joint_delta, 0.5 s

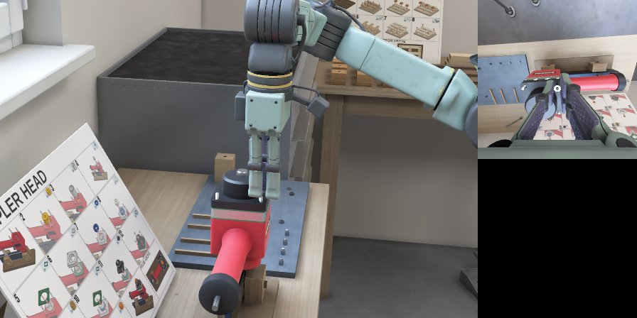R joints 28 111 -77 96 -67 100 -89, 676 197 211, 0 0 -100, 32 95 0, 11. Torso joints 601. Base. Camera 843 1219 628, -11 -93 -34, -99 11 3

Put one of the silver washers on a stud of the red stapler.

R505500487511499484501489 B500500500
